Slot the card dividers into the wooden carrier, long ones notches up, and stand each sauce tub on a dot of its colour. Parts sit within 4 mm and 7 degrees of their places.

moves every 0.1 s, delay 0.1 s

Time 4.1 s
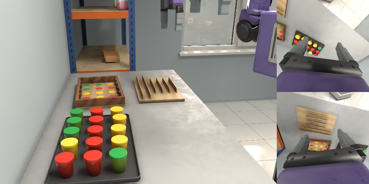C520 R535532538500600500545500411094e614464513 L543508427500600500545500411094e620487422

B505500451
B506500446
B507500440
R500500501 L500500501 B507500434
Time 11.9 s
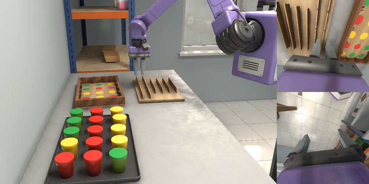C520 R679532631500600500415500447094e661464550 L501583545500600500400500491020e564477525

L500518500500499500500
L500528500
L500534500
L500533500
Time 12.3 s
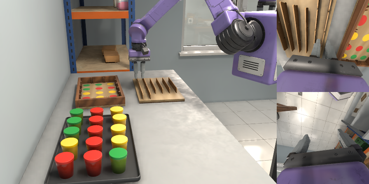C520 R679532631500600500415500447094e661464550 L501589545500600500401500490020e563479527

L500530500
L501523500
L501516500
L500509500
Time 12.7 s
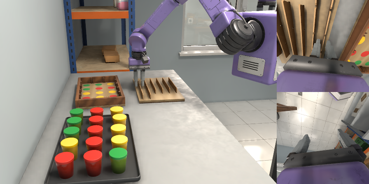C520 R678532631500600500415500447094e661464550 L501597545500600499401500490020e558483529

hold
hold
L500501500500500500480
hold
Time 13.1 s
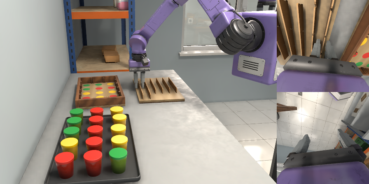C520 R678532631500600500415500447094e661464550 L501599545500600500401500490019e557485529

hold
hold
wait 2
L500488500
L499475499e512489495
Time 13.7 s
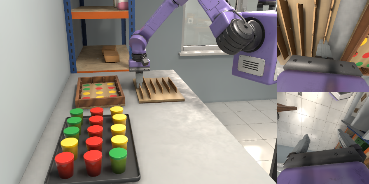C520 R679532631500600500415500447094e661464550 L501600545500600500401500490002e557485529

L493458498e515484490
L485450496500499500500e511483488
L467457491e493492487
L449471487500498500500e473503489
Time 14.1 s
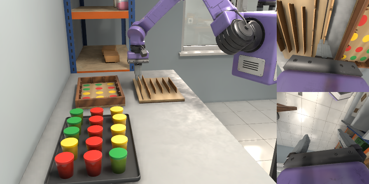C520 R679532631500600500415500447094e661464550 L498588545500600500401500490002e561481527

L434486483500497499500e457515490
L427494482500497500500
L425498481500497500500
L426499481
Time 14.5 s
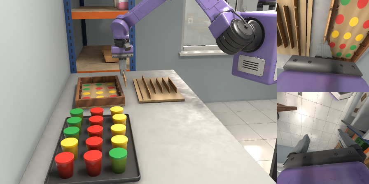C520 R678532631500600500415500447094e661464550 L479582540501600500401501487002e551483524

L429501481500498501500
L432503482500498501500
L440506484500498501500
L451509487500498501500
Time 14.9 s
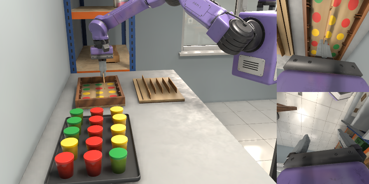C520 R679532631500600500415500447094e661464550 L460582536501600500401501485002e534493518

L468511491
L483512496
L494509499
hold
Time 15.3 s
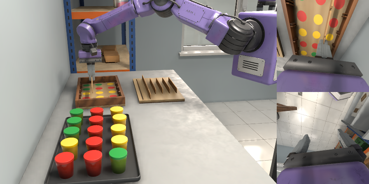C520 R678532631500600500415500447094e661464550 L448585532501600499401501484002e525504514

hold
hold
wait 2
L501501500502499501500
L501503500505499501500e502495499
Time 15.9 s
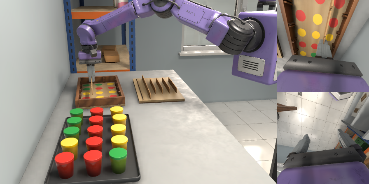C520 R678532631500600500415500447094e661464550 L447587532500600500401500484002e524504514

L501505499508499502500
L501506499
L500507499505500501500
L500507500
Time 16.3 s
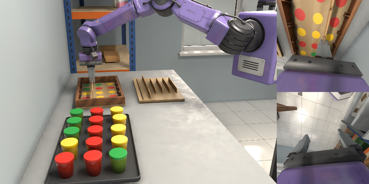C520 R678532631500600500415500447094e661464550 L448588532499600506402500483002e525503513

L500508500
L501508498
L501507497
L501507497499500500500
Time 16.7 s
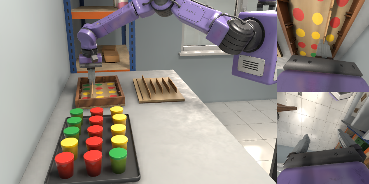C520 R678532631500600500415500447094e661464550 L448590532499600508401500483002e524503513

L501507498498500500500
L500508499497500499500
L500508500496499499500
L500508500
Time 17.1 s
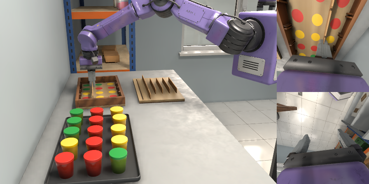C520 R679532631500600500415500447094e661464550 L448592532499600506401500483002e524504514

L500508500
L500508500
L500508500
L500508500
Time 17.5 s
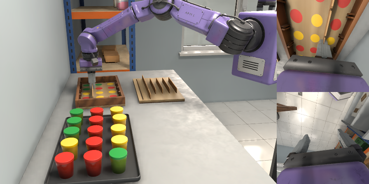C520 R678532631500600500415500447094e661464550 L448595532499600503401500483002e524507514

L500508500
L500508499
L501507499501500500518
L501507500501500500500
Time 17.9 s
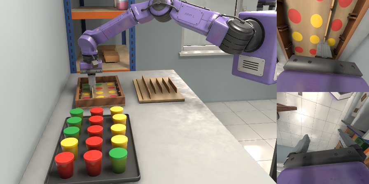C520 R678532631500600500415500447094e661464550 L448597532499600502402500483002e523508515

L500505500
hold
hold
hold
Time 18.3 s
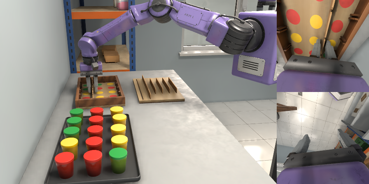C520 R678532631500600500415500447094e661464550 L448599531500600503402500483020e523509515

hold
L500488500
L501476500
L506460502
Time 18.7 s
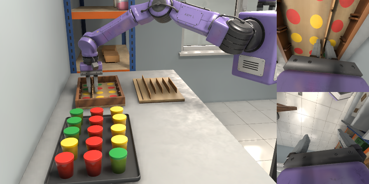C520 R678532631500600500415500447094e661464550 L448598531500600503402500483020e523509514

L515452504e519465503
L532457508499501500500e531457510
L549469512499502500500e541454516
L562483515e548456518
